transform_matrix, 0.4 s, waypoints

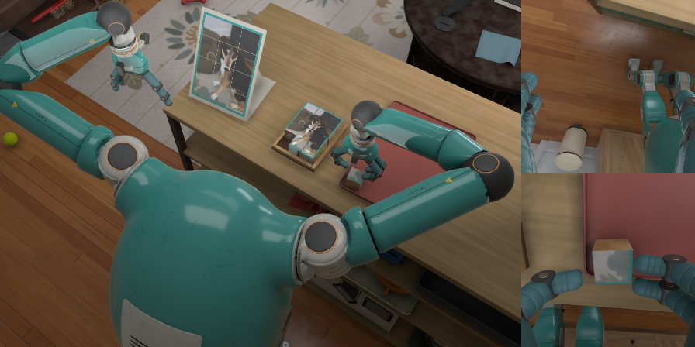R 418 -202 58, 0 -1 -100, -3 -100 1, 42, tips 0 -30 129, 12 29 131, -12 29 131. L 306 346 244, 0 0 -100, 0 -100 0, 126, tips 0 75 145, 12 -74 147, -12 -74 147. Base. Camera -295 -320 1191, 45 26 -85, 43 -90 -5
right matrix: 1.000 -0.026 0.003 0.418 -0.026 -1.000 -0.006 -0.202 0.003 0.006 -1.000 0.058; gripper: 0.042; thumb: 0.000 -0.030 0.129; index: 0.012 0.029 0.131; middle: -0.012 0.029 0.131
left matrix: 1.000 0.001 -0.003 0.306 0.001 -1.000 -0.004 0.346 -0.003 0.004 -1.000 0.244; gripper: 0.126; thumb: 0.000 0.075 0.145; index: 0.012 -0.074 0.147; middle: -0.012 -0.074 0.147
base: 0.000 0.000 0.000

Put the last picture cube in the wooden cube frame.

right matrix: 0.999 -0.032 -0.005 0.412 -0.032 -0.999 -0.007 -0.206 -0.005 0.007 -1.000 0.053
left matrix: 1.000 0.000 -0.003 0.306 0.000 -1.000 -0.003 0.346 -0.003 0.003 -1.000 0.244
